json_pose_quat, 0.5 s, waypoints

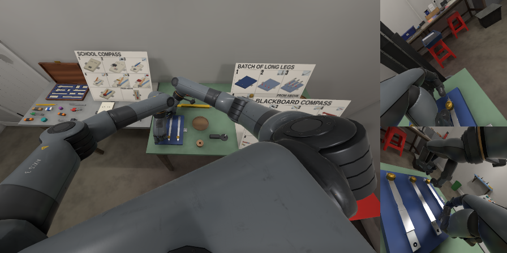R 564 -88 21, -2 14 -99, -14 98 14, 0, tips 35 77 94, 30 110 121, 6 40 65, -13 38 59. L 447 8 37, 0 0 -100, 94 -35 0, 13, tips 17 -26 108, 26 -66 109, 6 -44 74, -13 -40 66. Base. Head -24 61. Camera 109 -26 696, 44 -19 -88, -40 -92 0
{"right": {"position": [0.564, -0.088, 0.021], "rotation": [0.006, 0.069, -0.995, -0.072], "gripper": 0.000, "thumb": [0.035, 0.077, 0.094], "index": [0.030, 0.110, 0.121], "middle": [0.006, 0.040, 0.065], "ring": [-0.013, 0.038, 0.059]}, "left": {"position": [0.447, 0.008, 0.037], "rotation": [0.001, -0.822, -0.569, -0.001], "gripper": 0.013, "thumb": [0.017, -0.026, 0.108], "index": [0.026, -0.066, 0.109], "middle": [0.006, -0.044, 0.074], "ring": [-0.013, -0.040, 0.066]}, "base": [0.000, 0.000, 0.000], "head": [-0.413, 1.073]}

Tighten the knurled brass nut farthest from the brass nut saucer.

{"right": {"position": [0.564, -0.088, 0.019], "rotation": [0.006, 0.069, -0.995, -0.068], "index": [0.030, 0.108, 0.122]}, "left": {"position": [0.451, 0.007, 0.054], "rotation": [-0.002, -0.546, -0.838, -0.001], "thumb": [0.018, -0.026, 0.108], "middle": [0.006, -0.044, 0.075]}}
